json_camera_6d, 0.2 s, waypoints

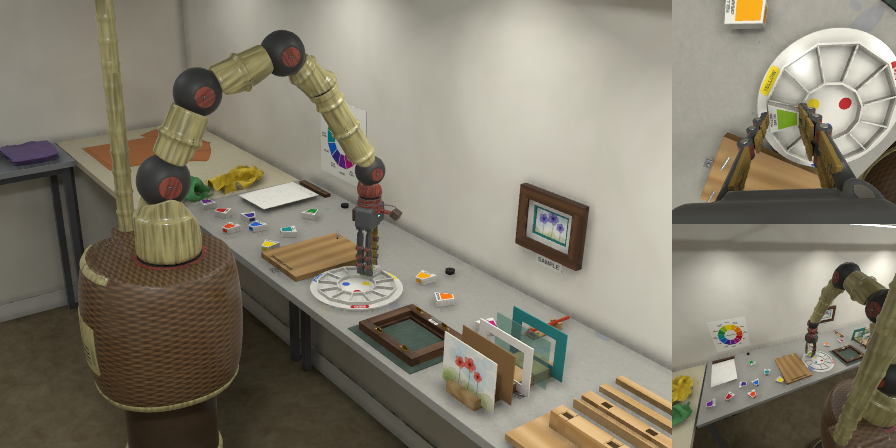R 94 111 2285, 1 92 39, -45 35 -82, 47. Base. Camera 1846, 0 -92 -38
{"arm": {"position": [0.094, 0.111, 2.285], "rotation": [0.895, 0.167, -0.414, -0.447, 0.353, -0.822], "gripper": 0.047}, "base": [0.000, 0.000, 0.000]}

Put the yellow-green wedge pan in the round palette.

{"arm": {"position": [0.094, 0.114, 2.287], "rotation": [0.895, 0.167, -0.414, -0.447, 0.354, -0.822], "gripper": 0.057}, "base": [0.000, 0.000, 0.001]}
